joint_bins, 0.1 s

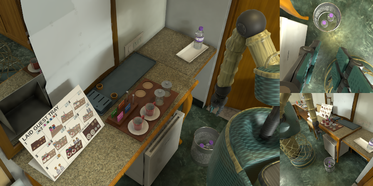R joints 140 -13 7 134 28 1 45, 533 -143 774, 11 -8 -99, -85 -52 -6, 32. Torso joints 568. Base. Camera -419 646 2178, 64 -21 -74, -30 -95 0

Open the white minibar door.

120 126 134 127 131 138 131 72 128 128 128 128
